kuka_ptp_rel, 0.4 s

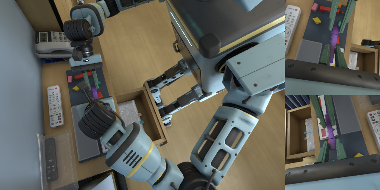R joints 90 26 -60 101 -99 69 -27, 507 20 197, 1 67 -74, 100 0 1, 20. L joints 87 40 -56 106 -91 73 -36, 506 88 199, 1 -64 -77, -100 0 -1, 15. Torso joints 325. Base. Camera 478 340 721, -26 -39 -88, -94 32 14

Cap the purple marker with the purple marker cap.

R: PTP_REL {A1 0.02, A2 -0.82, A3 -0.17, A4 -0.44, A5 -0.34, A6 -0.39, A7 0.37}
R: GRIP(0.0)
L: PTP_REL {A1 -0.26, A2 -0.52, A3 0.04, A4 0.10, A5 -0.26, A6 -0.70, A7 0.47}
L: GRIP(0.0)
